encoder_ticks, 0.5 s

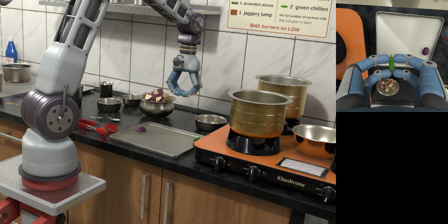R joints 18 17 102 -2 66 -112, 769 -161 174, -8 0 -100, -7 100 0, 6, tips 18 -12 130, 18 10 130, -18 9 130, -18 -9 130. Torso joints 336. Camera -476 -845 509, 83 49 -27, 53 -85 6
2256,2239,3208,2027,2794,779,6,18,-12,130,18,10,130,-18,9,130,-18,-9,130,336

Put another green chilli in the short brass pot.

2376,2291,3030,1996,2952,689,0,18,-9,128,18,6,127,-18,4,128,-18,-4,128,336
